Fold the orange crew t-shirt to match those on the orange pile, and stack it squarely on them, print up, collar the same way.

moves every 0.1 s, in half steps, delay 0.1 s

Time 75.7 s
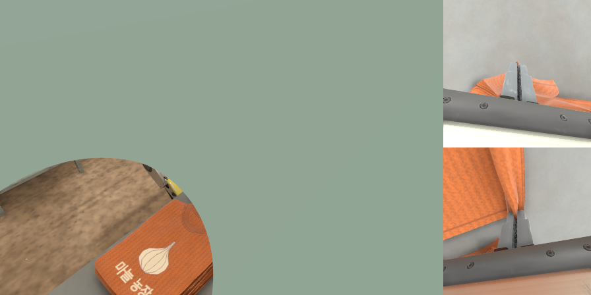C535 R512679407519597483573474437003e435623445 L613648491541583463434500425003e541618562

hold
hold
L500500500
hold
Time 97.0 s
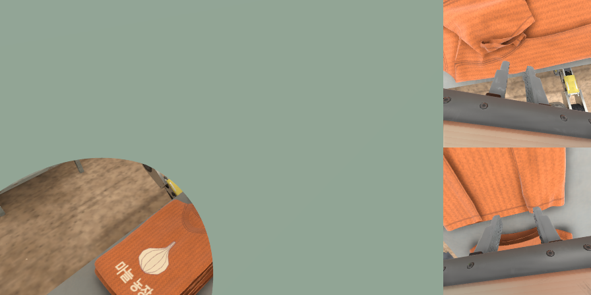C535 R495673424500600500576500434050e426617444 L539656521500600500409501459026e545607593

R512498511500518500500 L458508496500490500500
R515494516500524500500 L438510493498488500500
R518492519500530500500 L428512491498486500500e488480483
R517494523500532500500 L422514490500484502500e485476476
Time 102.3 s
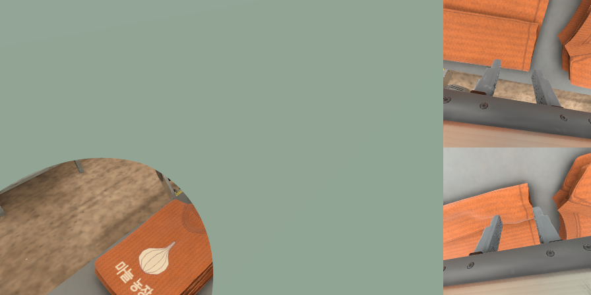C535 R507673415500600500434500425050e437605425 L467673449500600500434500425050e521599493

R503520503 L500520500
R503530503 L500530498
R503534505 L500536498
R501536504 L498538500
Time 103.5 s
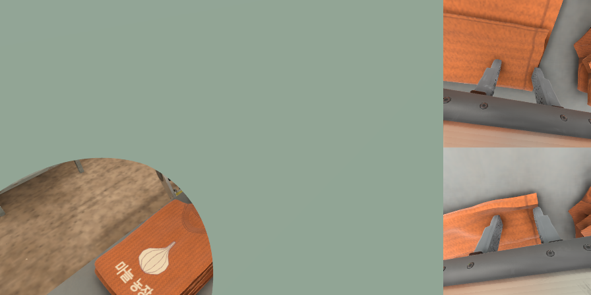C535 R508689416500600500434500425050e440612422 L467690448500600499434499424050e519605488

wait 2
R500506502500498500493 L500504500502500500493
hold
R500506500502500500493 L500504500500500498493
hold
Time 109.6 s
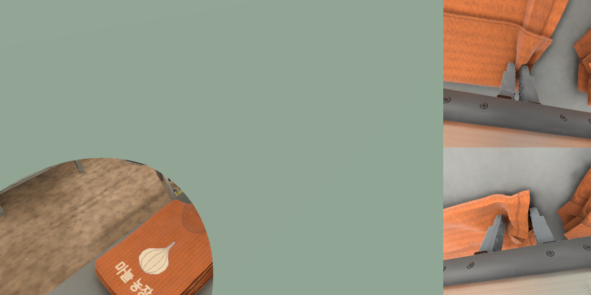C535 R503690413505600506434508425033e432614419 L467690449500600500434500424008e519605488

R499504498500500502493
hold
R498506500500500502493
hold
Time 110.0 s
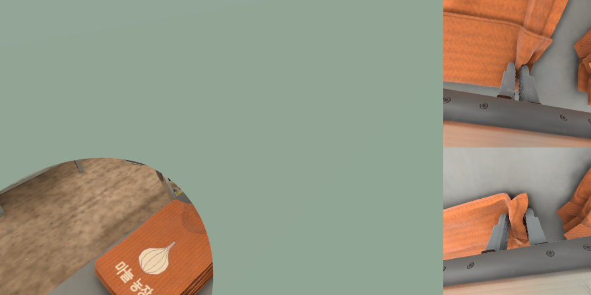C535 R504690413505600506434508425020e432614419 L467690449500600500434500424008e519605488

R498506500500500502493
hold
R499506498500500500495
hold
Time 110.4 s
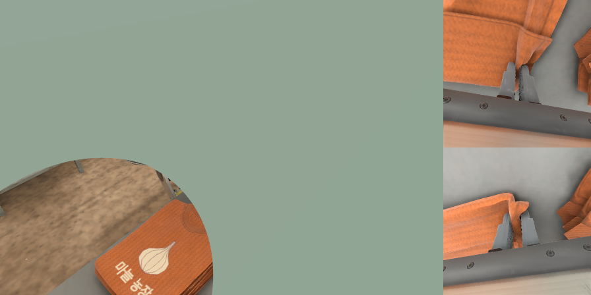C535 R504690413505600506434508425009e432614419 L467690449500600500434500424008e519605488

R498506500500500502497
hold
hold
hold
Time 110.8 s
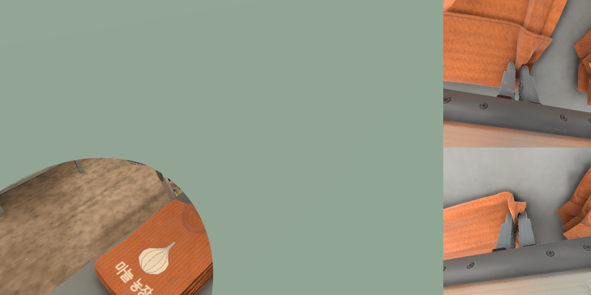C535 R503690413505600506434507425007e432614419 L467690448500600500434500424008e519605488

R498506500500500500497
R498506500500500500504
hold
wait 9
R501490502e504486507 L503490503
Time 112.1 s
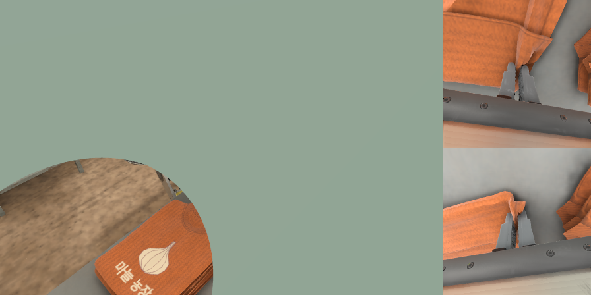C535 R503690413505600506434508425006e432614419 L467690448500600500434500424008e519605488

R506472508e508480510 L506472508502500500500
R513454513500500502500 L511454513501500502500
R516444518 L514444518
R517442523500500502500 L517442523503502503500
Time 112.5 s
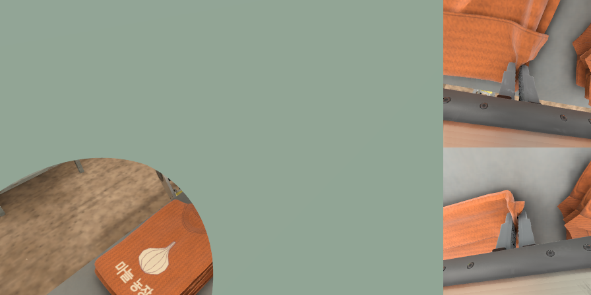C535 R505683415504600506434507425006e434609422 L469682451499600500435500424008e523600492

R519442525500500502500 L519444525
R523446526501500502500 L520446527
R524446528501500502500 L522446528502500500500
R526450531501500502500 L524448530503500503500
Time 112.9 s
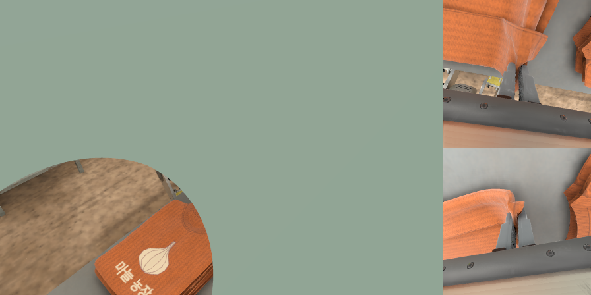C535 R510670421503600506434506425006e438604425 L473670456498600502434500425008e530595499

R527452533501500502500 L525452533503500503500
R529454536501500504500 L527454533503500503500
R529454536501500504500 L529454536503500503500
R530454538503500503500 L528456538503500503500
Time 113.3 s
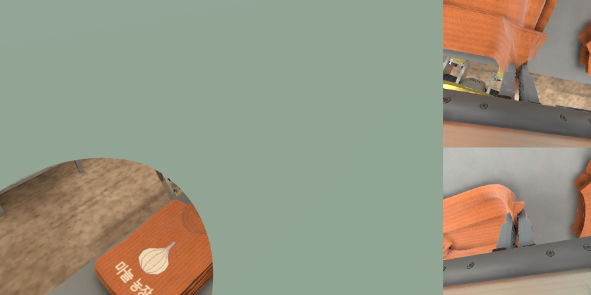C535 R516659428500600507434505425006e445601431 L479659463495600504434500425008e538591507

R532456538503500503500 L528458538503500503500
R533462541503498505500 L530460538503500503500
R533466541 L533464541503500503500
R535470543501500502500 L533470541503500503500
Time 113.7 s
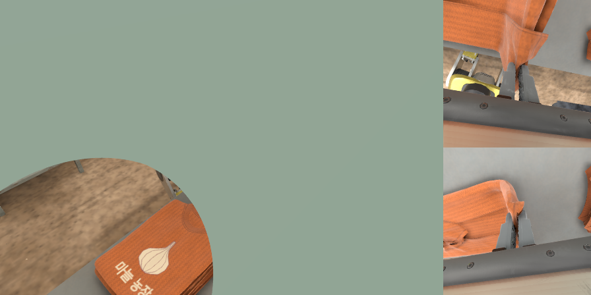C535 R523650437497600509434505425006e454599437 L485650472493600506434500425008e546589516

R535474543501500502500 L533474543503500503500
R536478546501500504500 L534478545
R538482548 L536480546504500501500
R539484550501500502500 L538482548504500501500
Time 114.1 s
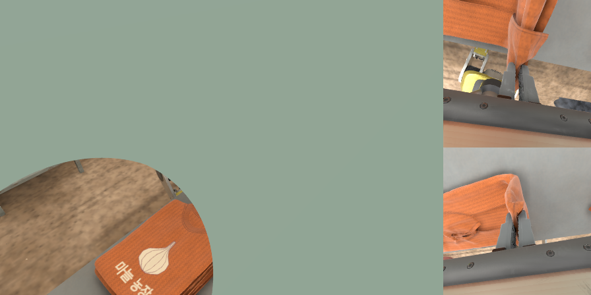C535 R531644447495599510434504425006e464600446 L493644481491599507434500425008e554589526

R538486548501500502500 L536486546501500502500
R532492540501500502500 L530490538501502502500
R524496528 L522494528
R513498513 L511498515502500500500
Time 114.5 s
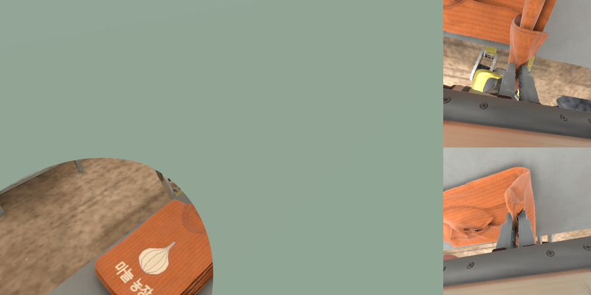C535 R539642456493599511434504425006e473603455 L501641490490599509434500425008e560592535

hold
hold
hold
hold
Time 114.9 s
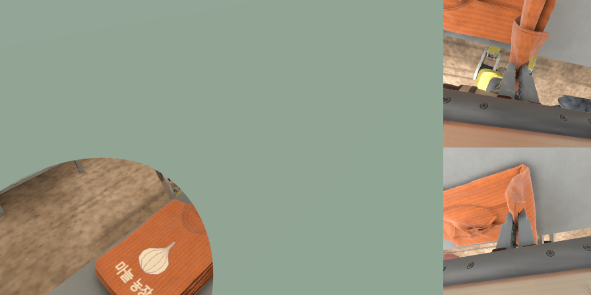C535 R540642457493599511434504425006e473603455 L501641492489599509434500425008e560592535

hold
R499500498 B499500501
R497500497 B499500503
R497500497 L499500498500502500500 B500500505
R497500495500502500500 B501500507
R496500493 L497500495500502500500 B500500509
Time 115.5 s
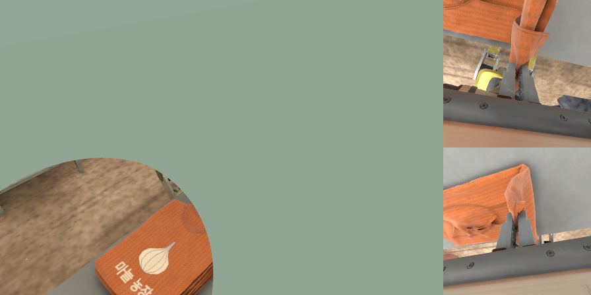C535 R540642458493599511435504424006e473603455 L502641492489599509434500424008e560592536

R494500492500502500500 L497500495500504500500 B500500511
R492500492500504500500 L495500495e493494496 B500500513
R491500487500504500500e487490493 L495500495500504500500 B500500514
R487500485500504500500 L494500492500506500500 B500500516
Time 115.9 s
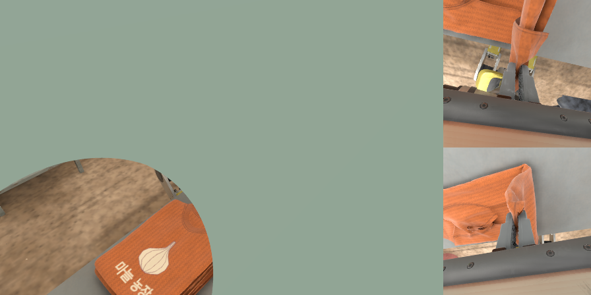C535 R541642459493599511435504424006e474602454 L502641492489599509436500423008e558591539

R485500484500506500500 L492500492500506500500 B500500518
R484500480500506500500 L492500490500506500500 B500500519
R484498480500506500500 L490500489500506500500 B500500520
R482498479500508500500 L491500487500508500500 B500500521
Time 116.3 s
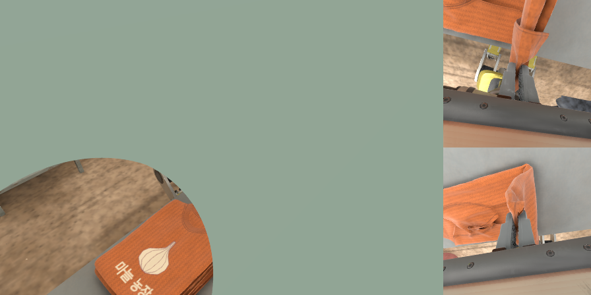C535 R542642460493599511436504423006e475600451 L503641493489599509436500423008e556591542

R481500477500508502500 L491500487500508500500 B500500522
R479500475500508502500 L489500487500508500500 B500500523
R479500475500508500500 L489500485500508500500 B500500523
R478500472500508500500 L489500485500510500500 B500500523
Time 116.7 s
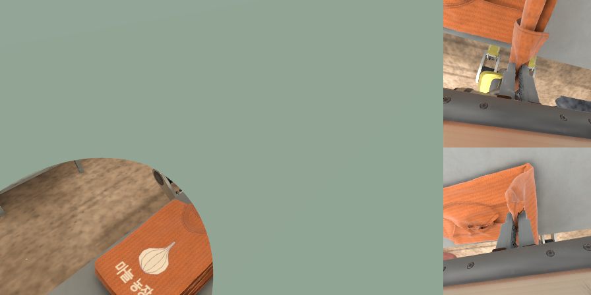C535 R542642460492599511437504423006e475598447 L503641493489599509437500422008e554590545

R478500472500508500500 L489500485500510500500 B500500524
R478500472500510500500 L487500485500508500500 B500500524
R478500472500510500500 L487498485500508500500 B500500523
R478500472500508500500 L487500485500510500500 B500500522
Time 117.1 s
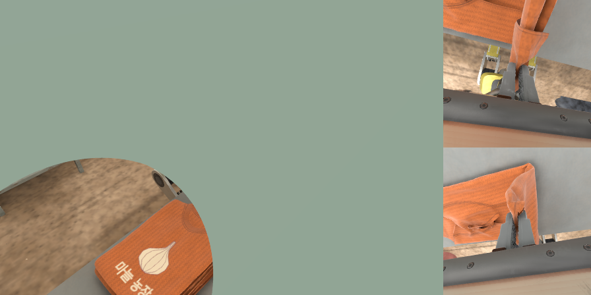C535 R542642461493599511437504423006e476596443 L503641493489599509437500422008e551590547

R477500474500508500500 L489500487500510500500 B500500522
R477500474500508500500 L489500487500510500500 B500500521
R479500475500508500500 L489500485500508500500 B500500520
R479500475500508500500 L489500485500508500500 B500500519
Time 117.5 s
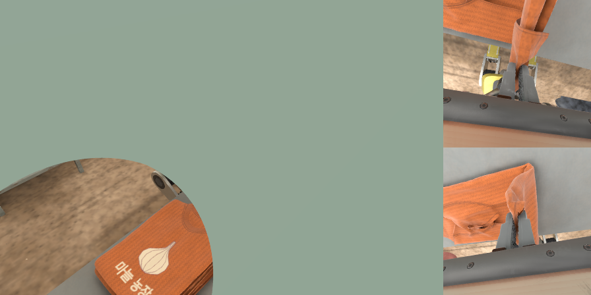C535 R542642460493599511437504422006e476595439 L503641493489599509437500423008e548590549

R481500475500508500500e477490486 L491500487500508500500 B500500517
R483500477500508502500 L490500489500508500500 B500500515
R482498479500508502500 L490500489500506500500 B500500514
R484500482500506500500 L492500490500506500500 B500500513
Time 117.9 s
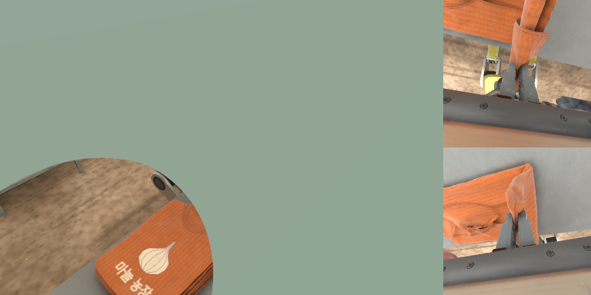C535 R542642460492599511436504423006e476593437 L502641493489599509436500423008e546590549

R487500485500504500500 L494500490500506500500 B500500511
R489500485500504500500 L494500492500506500500 B500500508
R489500487500504500500 L494500492 B500500506
R490500489500504500500 L495500495500504500500 B500500505
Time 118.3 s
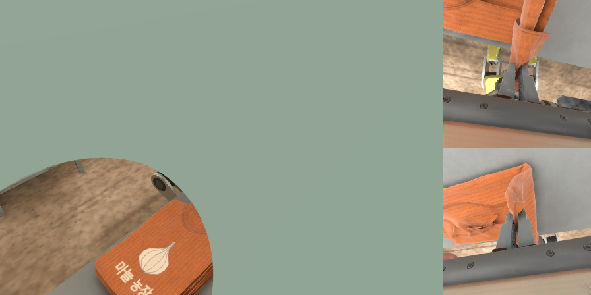C535 R541642459493599511435504424006e475593434 L502641492490599509435500424008e544590549

R494500492 L497500497
R496500493500502500500 L499500498500502500500
L497500495
R497498495500502500500
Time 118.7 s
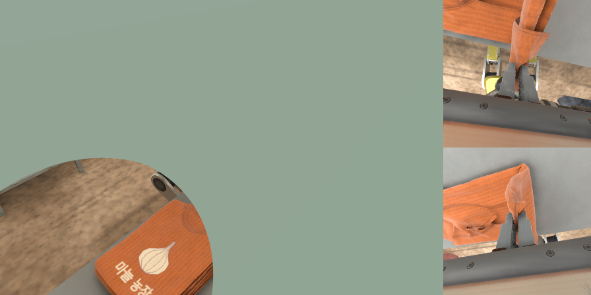C535 R540642458493599511434504425006e474593433 L502641492490599509434500425008e544590549

hold
R500500500
hold
hold
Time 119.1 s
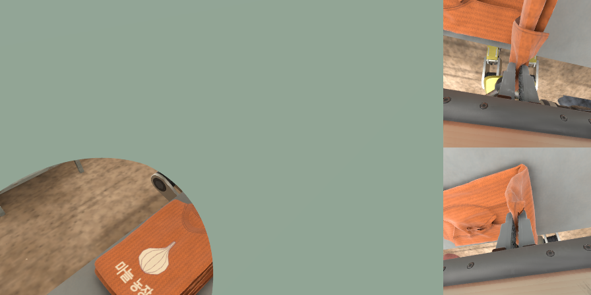C535 R540642457493599511434504425006e474593433 L501641491490599509434500425008e544590549

hold
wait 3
R509490513 L509492513
R518482527 L519482525
R528476539 L528476538
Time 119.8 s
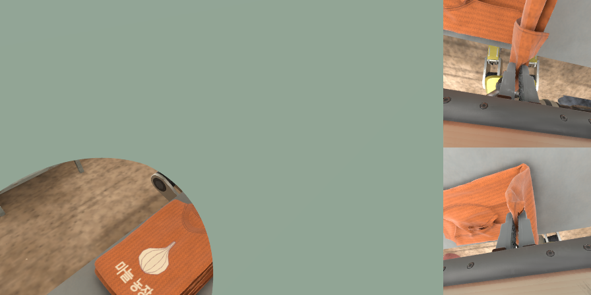C535 R542640460493599511434504425006e476593436 L504639494490599509434500424008e545590552

R534474545498498500500 L534476545
R537480550 L538482548
R537488550 L538488548
R538496548497500503500 L536496546498500501500
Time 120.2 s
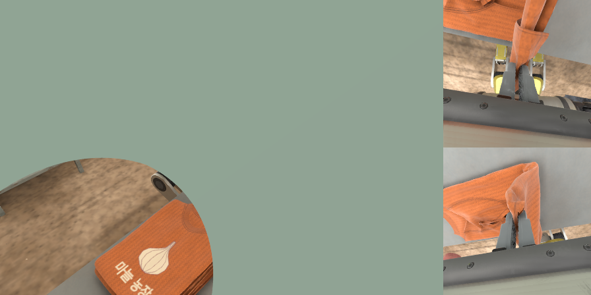C535 R550635470493599510434503425006e485593446 L511635504490599509434500424008e549592563

R538502548493500504500 L536502548495502505500
R539506550492500506500 L538506548494500507500
R538510546492500506500 L536508546494500507500
R531512536493500504500 L529510536
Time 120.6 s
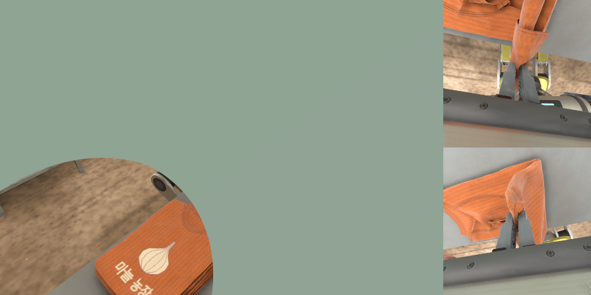C535 R558636481488599505434496425006e497599462 L520637514485599504435493425008e555598577

R522508528495500503500 L520510527498500501500
R511504513 L509506513498500501500
L503502505
hold
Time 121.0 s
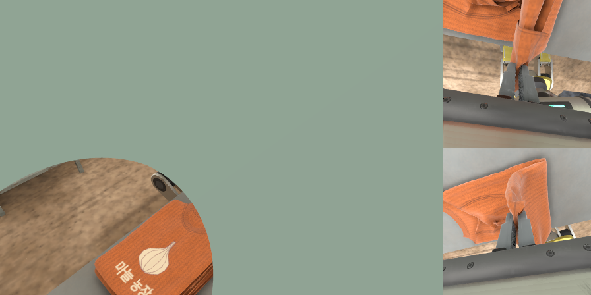C535 R561638485487599503434494425006e501604469 L523638518484599503435491425008e556601582

hold
hold
L500498498
R499500498 B500500502
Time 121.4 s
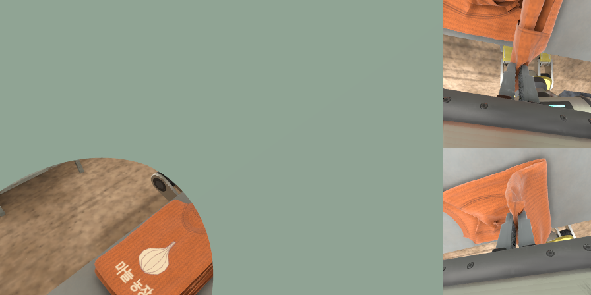C535 R561638485487599503434494425006e501604469 L523638518484599503435491425008e556601582

R497500495500502500500 L499500496500502500500 B500500506
R497500493 L499500496 B500500510
R496500491500502502500 L499500494500504500500 B500500514
R495500486500504502500 L500500492500504500500 B500500517
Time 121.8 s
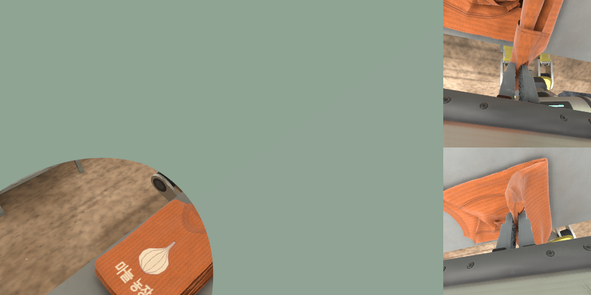C535 R562638486486599503436494424006e502603468 L523638519484599503435491424008e555601583

R494500484500504500500 L498500489500504500500 B500500519
R491500479500506500500 L497500487500506500500 B500500520
R489500477500506500500 L497500487500506500500e497492487 B500500520
R491500475500506500500 L497500485500506500500 B500500518
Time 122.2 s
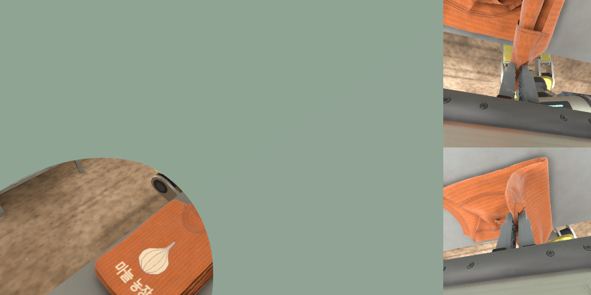C535 R563638488486599503437494423006e503600466 L523638520484599502437491423008e551600586

R491498475500506500500 L497500485500506500500 B500500515
R491500477500506500500 L499500485500506500500 B500500512
R492500480500506500500 L499500487500506500500 B500500508
R494500482500504500500 L498500489500506500500
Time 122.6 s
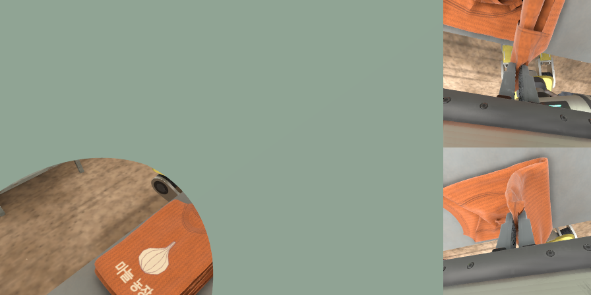C535 R562638487486599503436494423006e503598462 L523638520484599502436492423008e549599586

R494500484500504500500 L498500491
R493500486 L498500491500504500500 B500500501
R496498491500502500500 B500500504
L500500498 B500500506
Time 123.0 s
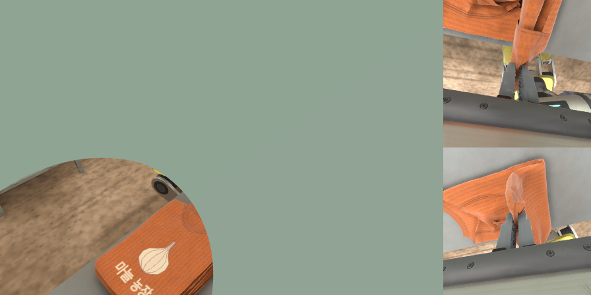C535 R561638485487599504435494424006e502597459 L523638518484599503435492425008e549599585

R499500496498502500500e495494503 L500500498 B500500507
R496500493e492492498 L499500494500502502500 B500500508
R494500490500502500500e494494492 L497500493500504500500 B500500509
R496500489500504500500e495496488 L497500493500504500500 B500500510
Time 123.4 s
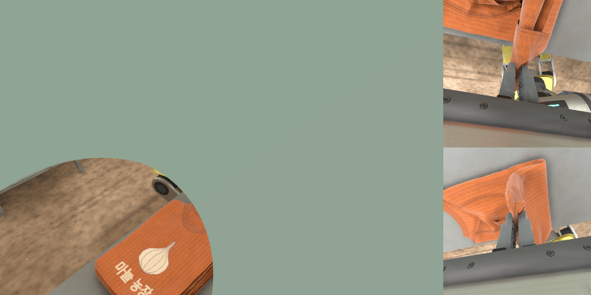C535 R562638486487599503436494424006e503596459 L523638519484599503436491424008e548599586

R495500486500504500500e495496486 L498498491500504500500 B500500511
R495500486500504500500e493496486 L498500491500504500500 B500500513
R494500484500504502500e493496486 L498500489500504500500 B500500514
R492500482500504502500e492494484 L500500490498504500500 B500500515
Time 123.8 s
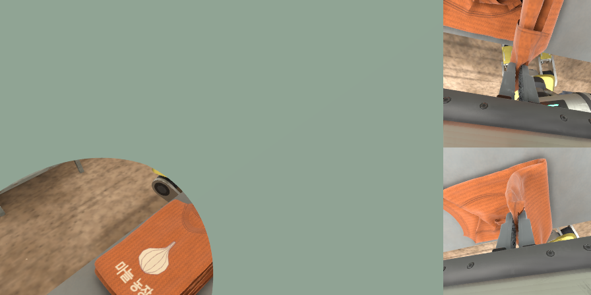C535 R562638487486599503436493423006e504595458 L523638519484599503436491423008e546599587

R492500480500506500500e490494481 L499500487500506500500 B500500515
R492500480500506500500 L497500487500506500500 B500500516
R491500477500506500500 L497500487500506500500 B500500517
R491500477500506500500 L499500485500506500500 B500500517
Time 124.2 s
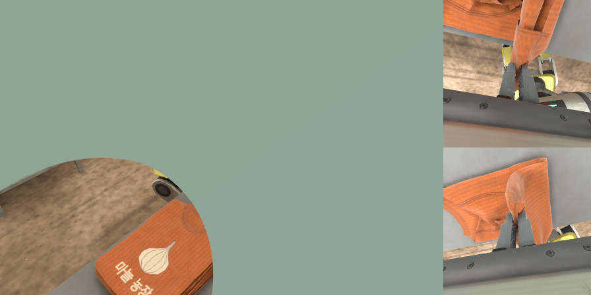C535 R563638488486599503437494423006e505594456 L523638520484599502437491423008e543598588

R491500477500506500500 L497500485500506500500 B500500517
R490500475500506500500 L497500485500506500500 B500500517
R490498475500506500500 L497500485500506500500 B500500517
R490500475500506500500 L497500485500508500500 B500500517
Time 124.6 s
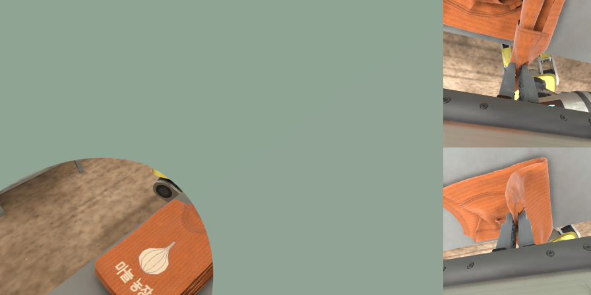C535 R563638488487599503437494423006e506593454 L523638520484599502437491423008e541598589

R491500475500506502500 L497500485500508500500 B500500517
R491498475500506502500 L497500485500506500500 B500500517
R491500477500506500500 L499500485500506500500 B500500516
R490500475500506500500 L497500485500506500500 B500500515
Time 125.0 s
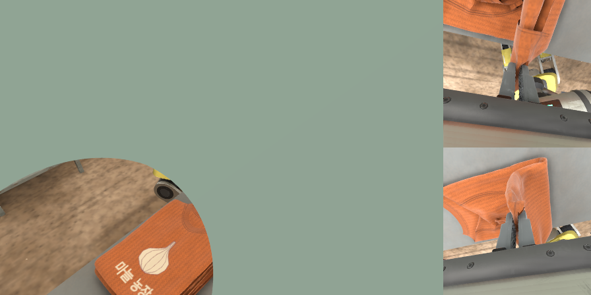C535 R563638488486599503437494423006e508592451 L523638520484599502437491423008e538598589

R491500475500506500500 L497500485500506500500 B500500515
R493500478500506500500 L499500485500506500500 B500500514
R492500480500506500500 L499500487500506500500 B500500513
R491500479500506500500 L497500487500506500500 B500500511
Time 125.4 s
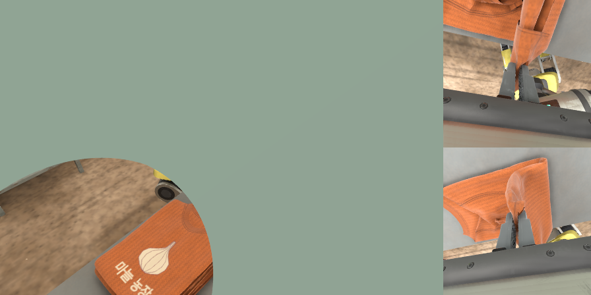C535 R563638488486599503437494423006e509592449 L523638520484599502437492423008e536598589

R492500482500504500500 L497498487500506500500 B500500510
R494498484500504500500 L498498489 B500500509
R493500486500504500500 L500500492498504500500 B500500508
R495500486500504500500 L500500492 B500500507
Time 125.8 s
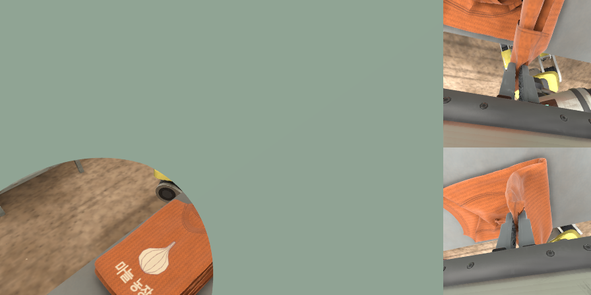C535 R562638487487599503436494423006e509591447 L523638520484599502436491423008e534598589

R496500489 L498500491500504500500 B500500505
R496500491498502501500 B500500503
R496500491 L499500496
R497500493500502500500 L499500496500502500500
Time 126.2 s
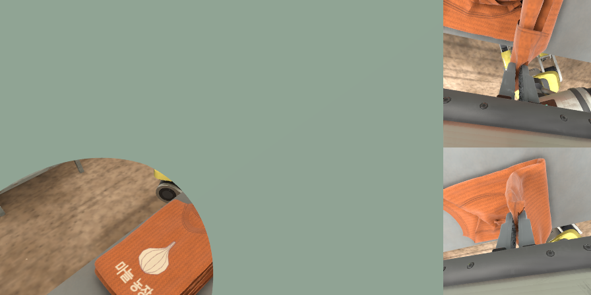C535 R562638486486599503436493424006e509591446 L523638519484599502436491424008e534598588

R499500496
R499500498
L500500500
hold
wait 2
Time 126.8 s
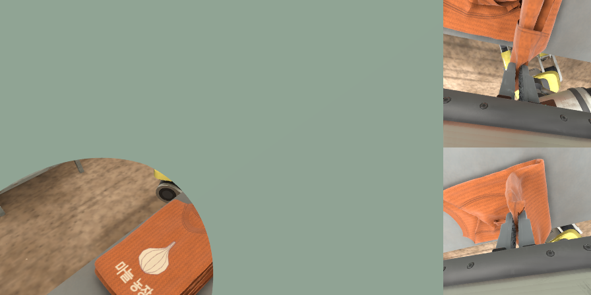C535 R562638486486599503435494424006e508591445 L523638518484599502435491424008e534598588

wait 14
R508508510498500500500 L508508510
R517516523497500497500 L517516523498500500500
R527524535495500497500 L527524533496500499500
R530530540495500497500 L532530538495500497500
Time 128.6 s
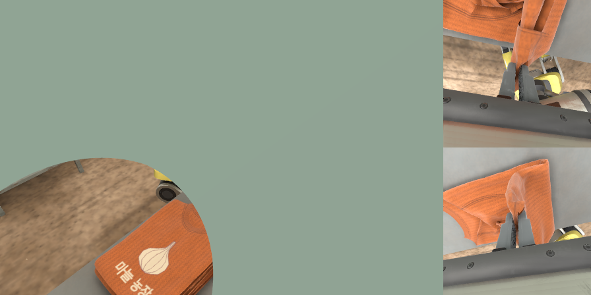C535 R565641490488599501435493424006e511592450 L526641523485599501435491424008e535600593

R530534540495500497500 L532534538
R530536538495502497500 L530536538497502497500
R531538536495502497500 L529538536497502497500
R529540536495500497500 L529538536496500499500
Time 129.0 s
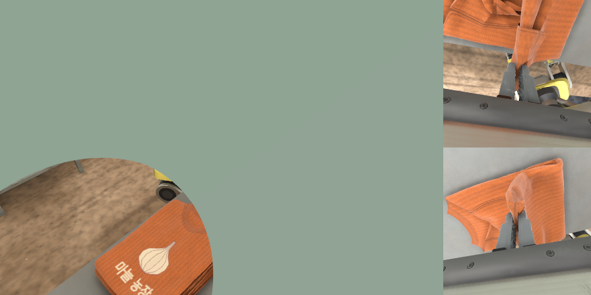C535 R572649498490599497434491425006e518596459 L533649531487599498434490425008e536607603

R527542533495498497500 L527540533496498499500
R525542533495500497500 L525542533496500499500
R525544533495500497500 L523544532494500499500
R524546530495500497500 L524546530
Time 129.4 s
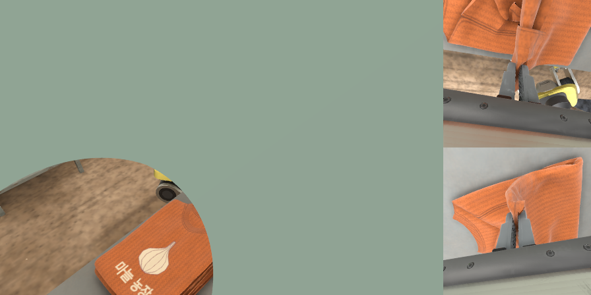C535 R577658506492599492434489425006e523601468 L538658538487599494435487425008e537614612

R524546530494500499500 L524546530497500497500
R524546530496498499500 L524546530497500497500
R524548530497498497500 L524546530496500499500
R524548528497500497500 L524546528494500501500e488526534
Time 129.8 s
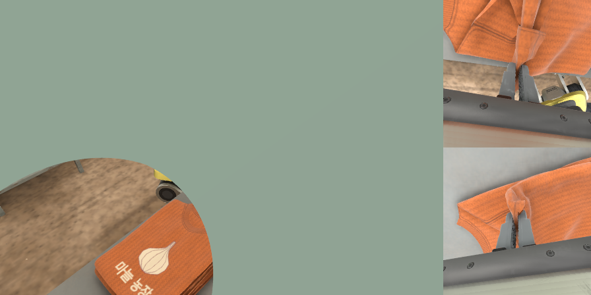C535 R583669512493599489435487425006e528609476 L544669545488599491435486426008e535621620

R524546530496500499500e520554538 L524546528
R522544530496500499500e519560533 L522546528496498499500
R518538521497500497500 L520538521496498499500
R513528515 L513526515496500499500
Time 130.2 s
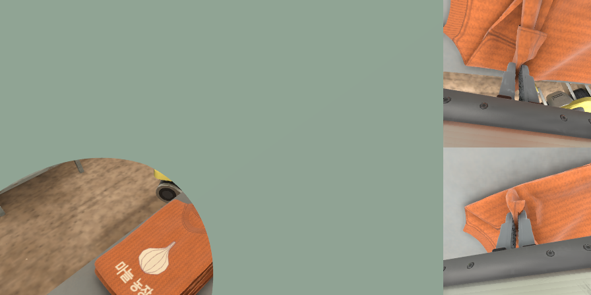C535 R587679518494599486435486426006e532620484 L549679550488599488435483425008e533627626

R506514508 L506514508
hold
hold
R500498500
